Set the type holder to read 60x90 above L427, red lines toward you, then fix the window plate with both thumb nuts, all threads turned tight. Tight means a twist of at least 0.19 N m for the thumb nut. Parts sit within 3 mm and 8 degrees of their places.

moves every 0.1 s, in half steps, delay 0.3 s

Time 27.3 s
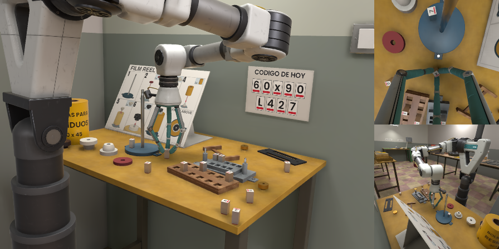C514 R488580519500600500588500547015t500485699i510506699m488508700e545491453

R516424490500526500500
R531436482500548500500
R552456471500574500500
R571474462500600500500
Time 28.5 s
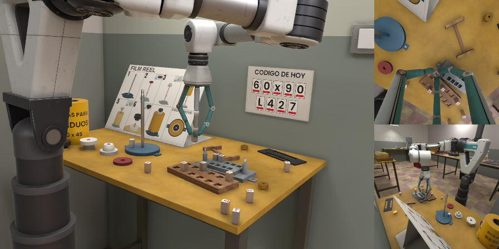C514 R512563506500600500580500440015t500485699i510506699m488508699e556484430

R565512463502596500500
R545526474500570498500
R527540483500544498500
R513548493
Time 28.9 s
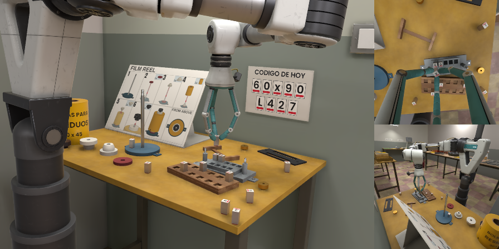C514 R527563498500600501519501402015t500485699i510506699m488508699e558483415

R503546497
R500536498
R496522501
R496510501500500500500
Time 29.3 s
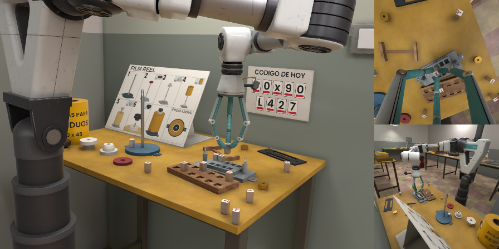C514 R534569495501600501487501401015t500485699i510506699m488508699e558485410

hold
R498500499
hold
hold
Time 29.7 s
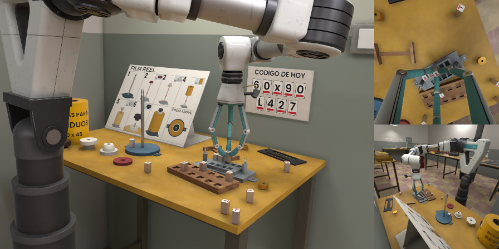C514 R534574495501600501486501401015t500485699i510506699m488508699e558488410

R498498500498504500500
R498498500494506501500
R497500503
R497502503
R496506501
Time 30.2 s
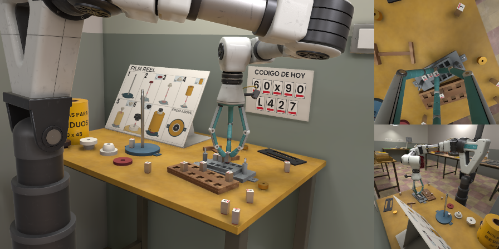C514 R534574495501600500485501401015t500485699i510506699m488508699e558488410

R498508499
R498510499
R498510500
R498510500
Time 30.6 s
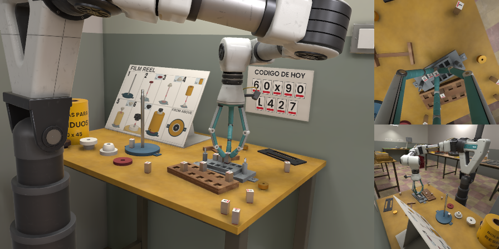C514 R534575495500600498483498401015t500485699i510506699m488508699e558488412

hold
hold
R496500499
hold
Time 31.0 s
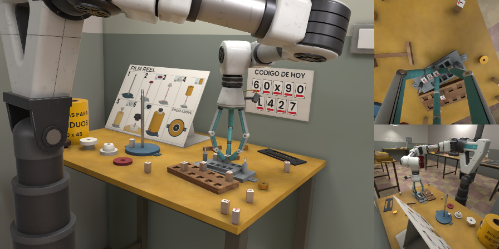C514 R534577495500600498483498401015t500485699i510506699m488508699e557489412

hold
R498498500
hold
Rt500501500m501498500
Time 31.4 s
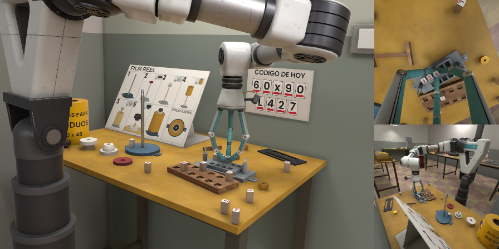C514 R534578495500600498483498401015t500485699i510506699m488508699e557489412

Rt500499500m501500500
R498494499i501501500m499501500
R498488499t500498500i502501500m498501500
R498474499t500498500i503502500
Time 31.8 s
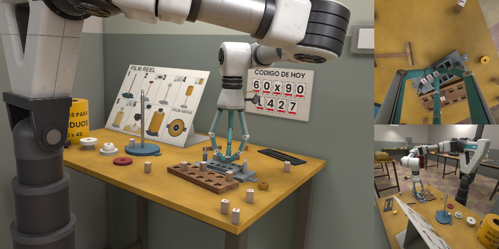C514 R534578495500600498483498401015t500485699i510506699m488508700e557489412

R498456499500502500500t500496500i505503500m496502500
R498444492500506500500t500491500i510506500m492504499
R500442475500512500500i510506501m492504500
R504450448500526500500
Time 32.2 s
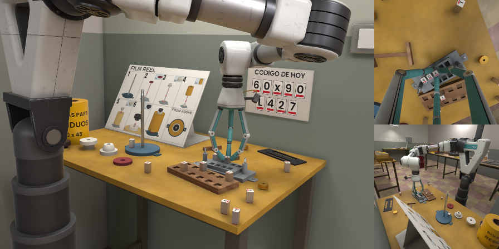C514 R534576495500600498483498401019t500483699i512507699m486509700e557489412

R509464419500540500500t500498500
R513478387500554500500
R517490362502566500500
R519494345502576500500
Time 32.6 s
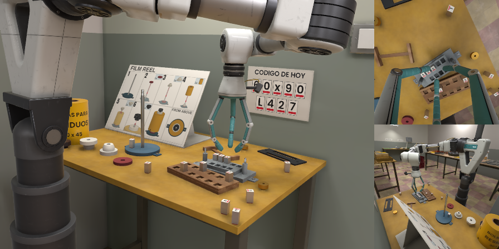C514 R534568491500600498477498403040t500474699i523513700m478513700e558485408

R520496339502580500500
R518498347500576500500
R514502365500568500500
R510508392500554500500
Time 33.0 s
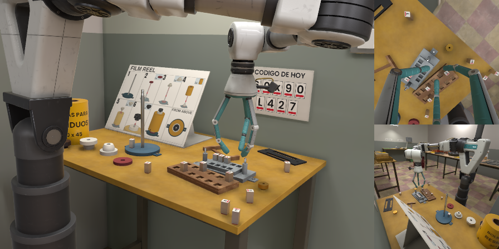C514 R537565471500600500445500416041t500473699i523513700m477513700e556483385

R507520422500540500500
R504532452498524500500
R502542475
R500542490
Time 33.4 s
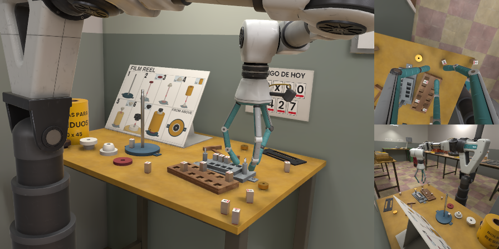C514 R541566448500600501417500444041t500473699i523514700m477513700e548478361

R497532497
R496520499
R498510500
hold
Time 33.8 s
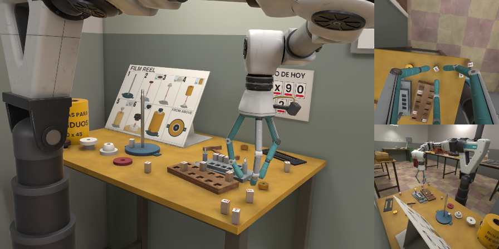C514 R541572442500600500412500453041t500473699i523514700m477513700e545477356

hold
hold
hold
hold
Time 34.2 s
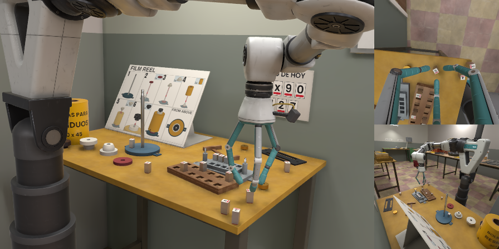C514 R542575442500600500412500453041t500473699i523514700m477513700e545478357

hold
R496496501
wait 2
R496508501t500505501i495497500m505497500
R494520501500502498500t500510501i490494500m510494500
R494528501t500512500i489494500m511494500
R494526501t500503499i497498499m503498499
R496518501t500504499i496498499m504497499
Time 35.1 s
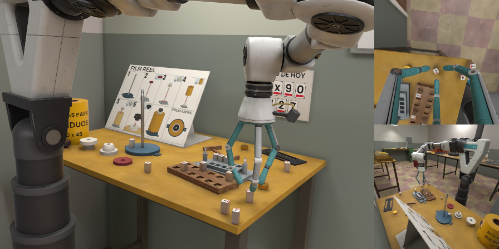C514 R541575442500600500412500453039t500474699i522513700m478513700e545478357

R498512500t500501500i499500500m500499500
Rt500503499i496498499m504498499
hold
Rm504497499
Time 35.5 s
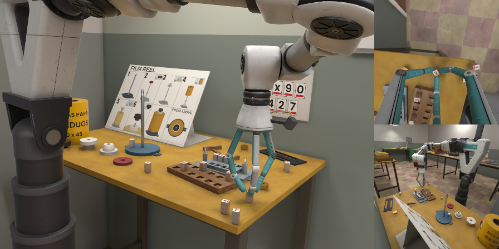C514 R541580442500600500411500454019t500483699i513508699m487508699e546480358

Rt500502500
Rm503497499
hold
R498494500
R498488500
R498472500
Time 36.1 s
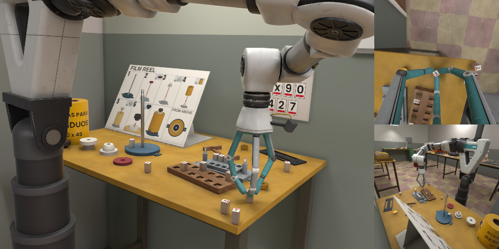C514 R541581442500600500411500454015t500485699i510506698m488508699e546480358

R496454499
R495436503502498500500
R495424512500494500500
R496424532500484500500m502496499
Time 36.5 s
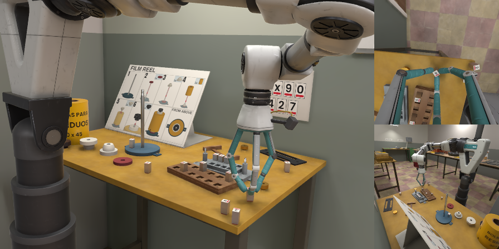C514 R541578442500600500411500454015t500484699i510506698m488508699e546479358

R494436559500470500500e525496543
R490454593500452500500
R490472624500434498500
R487486647500422498500
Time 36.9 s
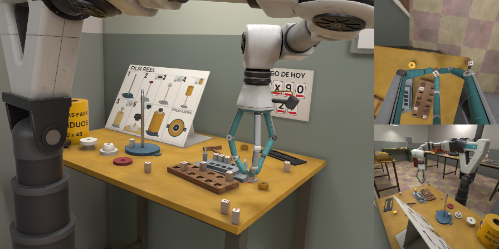C514 R541567445500600500414501449015t500484699i510506698m488507699e546477357

R485494662500416498500
R484498659500418498500
R484500644502424500500
R487510614502438500500e510510609
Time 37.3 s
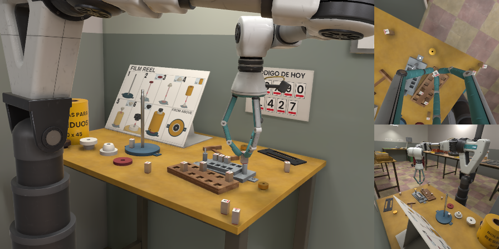C514 R540563465501600500438500422015t500484699i510506698m488507699e554480375

R491524581502456500500
R494538549501472498500
R496548524
R496546509
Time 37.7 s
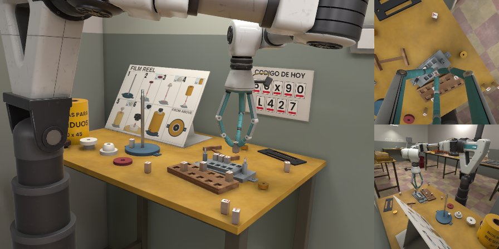C514 R538564487500600500474500403015t500484699i510506698m488507699e558483400

R499538502
R496522501
hold
hold
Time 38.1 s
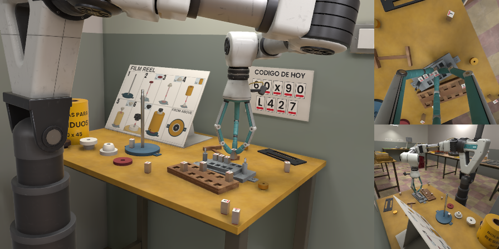C514 R538572492501600500483501402015t500484699i510506698m488507699e558486406

R498500499
hold
hold
R498498499502498500500
R497500497504496499500
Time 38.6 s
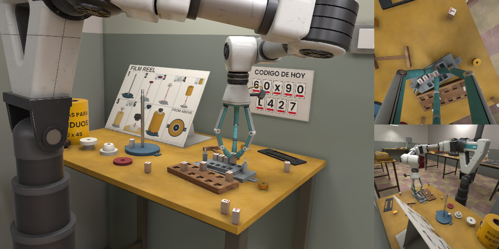C514 R538574492501600501483501402015t500484699i510506698m488507699e558487407

hold
R498502499
R498506500500498500500
R498508500
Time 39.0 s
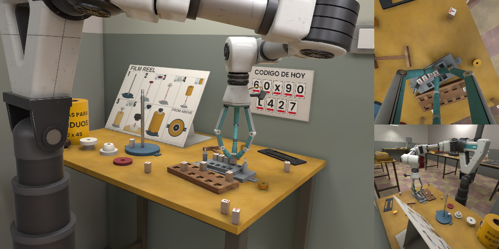C514 R538574492501600502484502401015t500484699i510506698m488507699e558487406

R496510499
R496510499
R496508501
R498506500
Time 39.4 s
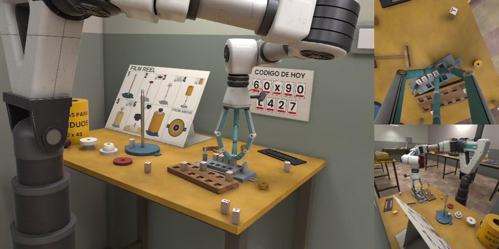C514 R538575492501600502485502401015t500484699i510506698m488507699e558488405

hold
hold
hold
Rm502498499
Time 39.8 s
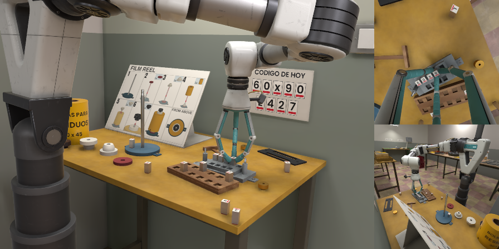C514 R538577492501600502485502401015t500484699i510506698m488507699e558488406

Rt500501500m501499500
R496490501t500499500i501500500m499500500
R496480499t500498500i501501500m499500500
R496462499t500498500i502501500m498501500
R491448498t500498500i503502500m498501500
R475442498500496500500t500495500i507504501m494503500
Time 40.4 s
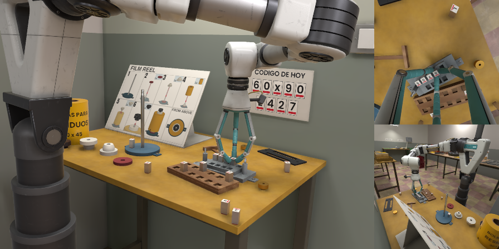C514 R538577492501600502485502401016t500484700i510506698m487508700e558488405

R452444496500494500500t500491500i510506501m491505500
R416460492498488500500i509505501
R384474490498484500500
R355488487498480500500e497506548
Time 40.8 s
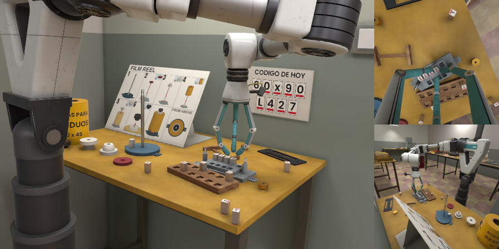C514 R537570492501600502485503401024t500480700i514509699m484509700e558486405

R336494485498478500500e495510565
R327496483498478500500e490518583
R326498481496476501500e485522596
R337500483497478503500e479524600
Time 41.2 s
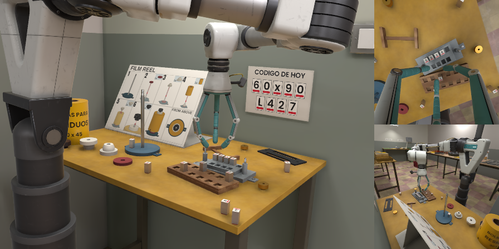C514 R520565490501600502493502400041t500473700i523513699m477513700e558485410

R356502484499480502500
R387512487499484502500
R419524489
R451538494498494500500
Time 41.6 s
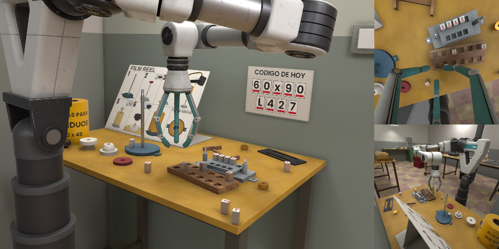C514 R493565487501600501506501400041t500473700i523513699m477513700e556488426

R474544496
R489540499
R496530499
R498518500
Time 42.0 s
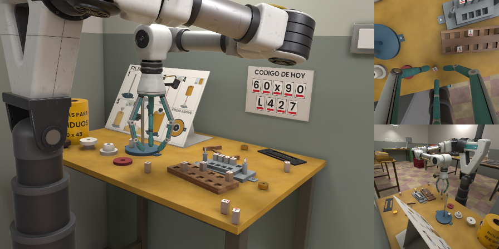C514 R478569486500600500513500401041t500473700i523513699m477513700e552493437

hold
R498502500
hold
hold
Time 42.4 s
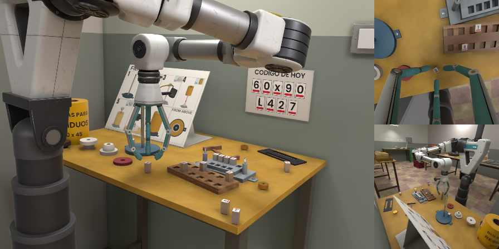C514 R477575485500600500514500401041t500473700i523513699m477513700e551496438

R496510499t500506500i495497500m505497500
R496520499t500511500i490494500m510494500
R496528499t500512500i490494500m511494500
R496526499t500503499i497498499m504498499
R498520500t500503499i496498499m504498499
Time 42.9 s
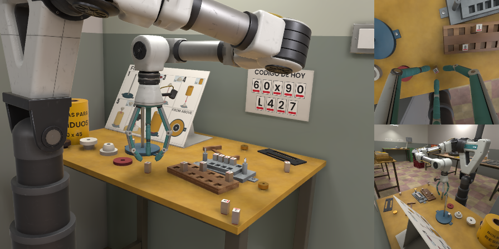C514 R477575485500600500514500401038t500474700i522513700m478513700e551497437

R498512500t500501500i501500500m500499500
R498506500t500503499i497498499m504497499
Rt500502500
hold
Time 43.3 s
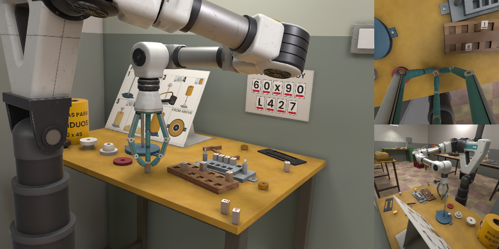C514 R476580485500600500514500401018t500484699i513508699m487508699e550499437

Rt500502500
hold
Rm502497499
R498496500
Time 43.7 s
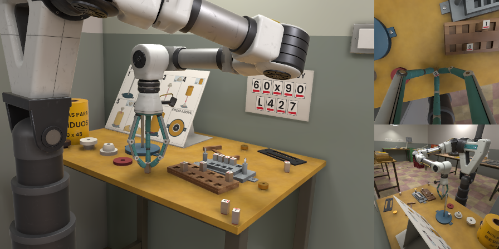C514 R476581485500600500514500401015t500485699i510506698m488508699e550500437

R498488500
R498472500
R496454499
R500436500
R508424500
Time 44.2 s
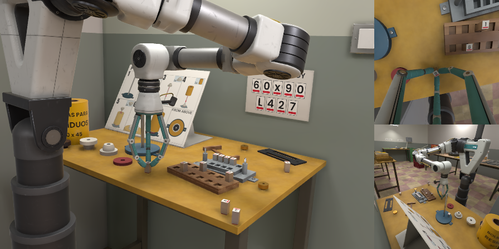C514 R477580485500600500514500401015t500485699i510506698m488508699e550499437

R529426501500504500500
R556436503500508500500
R589454503500514500500e531454418
R621472505500518500500
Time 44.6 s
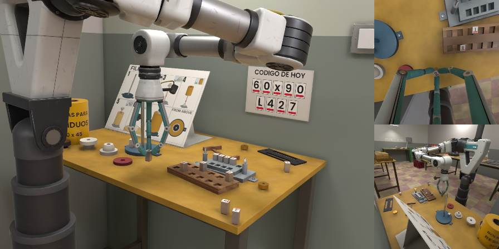C514 R477570485500600500514500401015t500485699i510506698m488508699e551495437

R646486507500522500500
R662494507500524500500
R669498508500526498500
R671498507501526498500
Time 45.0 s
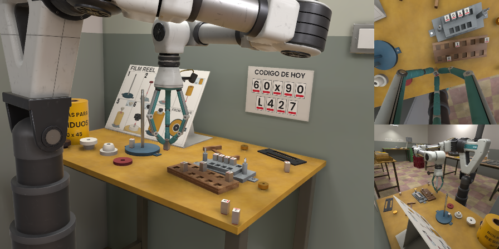C514 R493563486500600500506500400015t500485699i510506698m488508699e556488427

R661500508501524498500
R644502506501522498500
R614512505500518498500
R583524504500512498500
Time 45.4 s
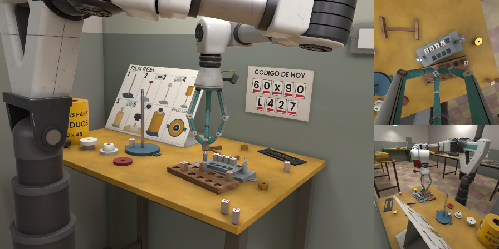C514 R520563488500600500492500400015t500485699i510506698m488508699e558485409

R552536502500508498500
R527546502
R508546500e499512494
R500536500
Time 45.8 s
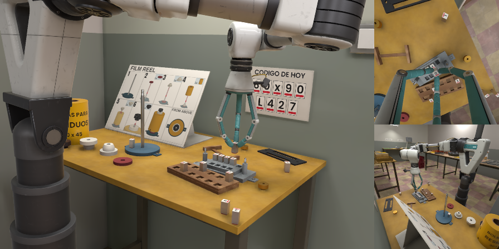C514 R539566489500600500482500402015t500485699i510506698m488508699e558484403

R498524500
hold
hold
R496498499502500500500
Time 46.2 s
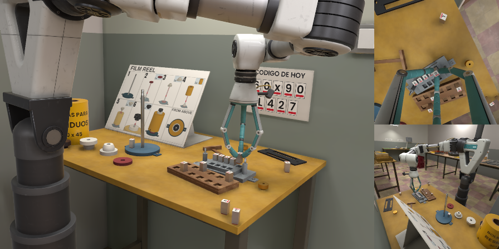C514 R542573489500600500481500402015t500485699i510506698m488508699e558486402

hold
hold
R496498501500502498500
R496500501497504497500
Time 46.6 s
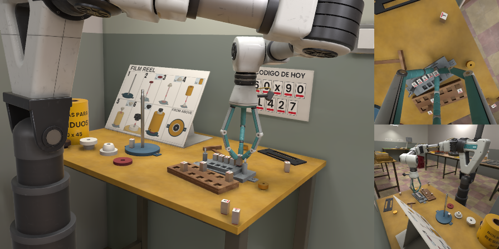C514 R542574489500600500481500402015t500485699i510506698m488508699e558487403

hold
R496502501
R498506500
R498510499
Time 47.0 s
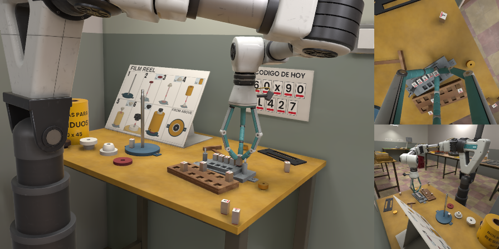C514 R541574489501600500480500402015t500485699i510506698m488508699e558487403

R498510499
R496510501
R496508501
R496506501
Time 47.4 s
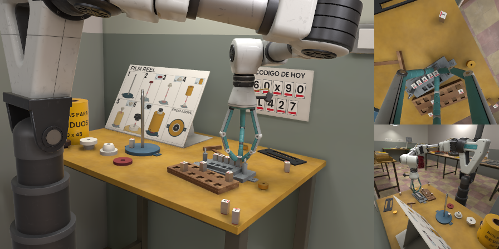C514 R542575489502600499479500402015t500485699i510506698m488508699e558487403

hold
hold
hold
Rm501498500
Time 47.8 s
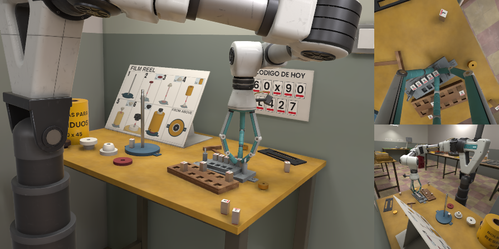C514 R541577489502600499479500402015t500485699i510506698m488508699e558488404

Rt500501500m500499500
R498490499t500499500i501500500m499500500
R498480499t500498500i501501500m499500500
R498460499t500498500i502501500m498501500
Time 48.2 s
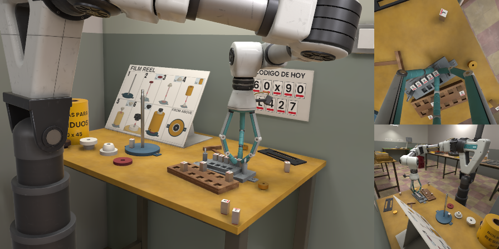C514 R541577489502600499479500402015t500485699i510506698m488508699e558488404

R496446493500498500500t500497500i503502500
R492440475500490500500t500495500i506504501m495503500
R484446450500482500500t500491500i510506501m491505500
R474462414500470500500
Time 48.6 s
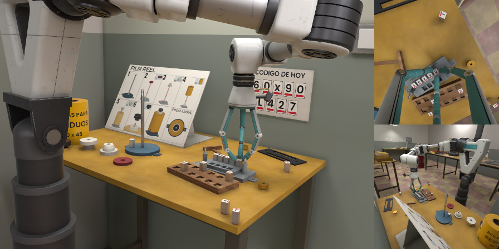C514 R541574488502600500479500402019t500482700i512507698m486509700e558487403

R467476383500458500500i506503501
R460488355498448500500
R454494340499442502500
R450496331499440502500
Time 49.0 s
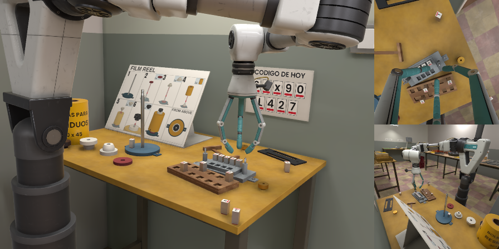C514 R539566479502600500490500400039t500473700i522513699m478514700e558483396

R449498329499440502500
R452498341499442502500
R457500358499448502500
R466510389499458502500
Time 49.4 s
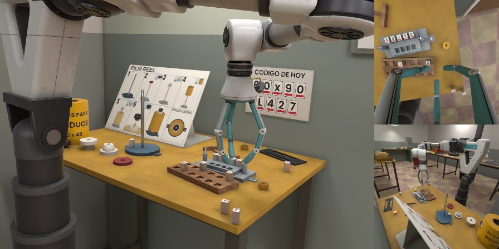C514 R533565454501600501522500403041t500473700i523513700m477514700e552480371

R474522420498470500500
R484536452498482500500
R490546478
R496542493
